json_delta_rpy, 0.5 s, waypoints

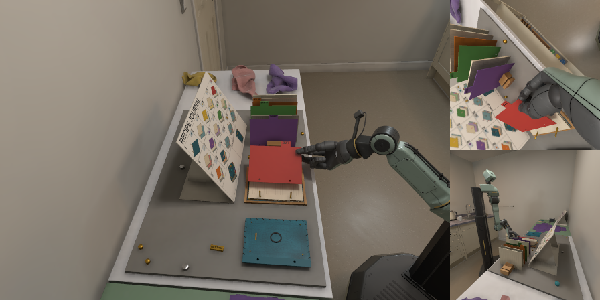R 292 -513 101, 75 -66 -5, -28 -25 -93, 0, tips 19 49 148, 31 64 150, 8 65 149, -13 45 71. Base. Camera 875 8 817, -36 -65 -67, -83 55 -8

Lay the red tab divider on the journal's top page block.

{"arm": {"position": {"x": 13.5, "y": 18.4, "z": -18.0}, "rotation": {"roll": 9.5, "pitch": -8.0, "yaw": 0.1}, "thumb": {"thumb_x": 2.3, "thumb_y": 21.3, "thumb_z": -8.5}, "index": {"index_x": -2.9, "index_y": -11.4, "index_z": -4.7}, "middle": {"middle_x": -0.8, "middle_y": -10.6, "middle_z": -5.3}, "ring": {"ring_x": 0.0, "ring_y": -0.1, "ring_z": 0.0}}, "base": {"forward": 0.1, "left": 0.0, "turn_left": 0.0}}
